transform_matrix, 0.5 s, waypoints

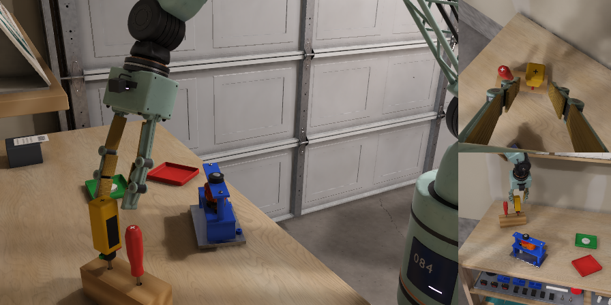R 777 -253 1087, 37 20 -91, 46 -89 -1, 68. Camera 932 542 1482, -42 -83 -37, -89 45 0
matrix: 0.806 0.462 0.371 0.777 0.416 -0.887 0.200 -0.253 0.421 -0.007 -0.907 1.087; gripper: 0.068

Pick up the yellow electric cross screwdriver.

matrix: 0.805 0.460 0.376 0.782 0.416 -0.888 0.196 -0.249 0.424 -0.001 -0.906 1.075
